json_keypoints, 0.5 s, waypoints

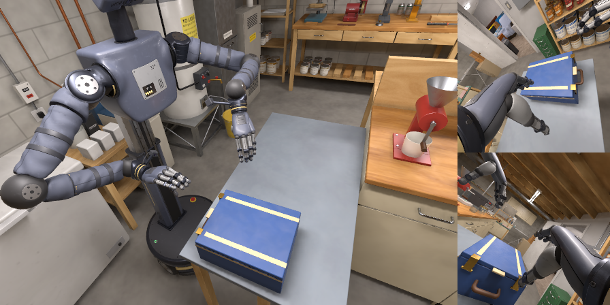R 372 -204 242, 78 8 -61, 61 6 79, 96, tips 15 -13 123, 21 105 124, 4 106 126, -12 107 122, -28 104 102. L 487 19 292, 5 -5 -100, -65 76 -7, 96, tips 15 13 123, 21 -104 125, 4 -106 125, -12 -107 122, -27 -101 104. Base. Camera 856 -552 854, -46 62 -64, 84 53 -9
{"right": {"points": [277.9, -213.3, 315.5, 336.7, -207.8, 196.0, 407.6, -200.2, 287.5], "thumb": [14.7, -12.6, 122.8], "index": [21.2, 105.5, 124.3], "middle": [4.4, 106.2, 125.7], "ring": [-12.5, 106.7, 121.7], "little": [-28.4, 104.2, 102.4]}, "left": {"points": [481.5, 25.3, 412.1, 449.4, 63.0, 288.3, 524.8, -24.8, 296.4], "thumb": [14.8, 12.5, 122.9], "index": [21.3, -104.3, 124.7], "middle": [3.7, -105.7, 125.3], "ring": [-12.5, -106.6, 121.6], "little": [-27.1, -101.5, 103.8]}, "base": [0.0, 0.0, 0.000]}

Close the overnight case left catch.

{"done": true}
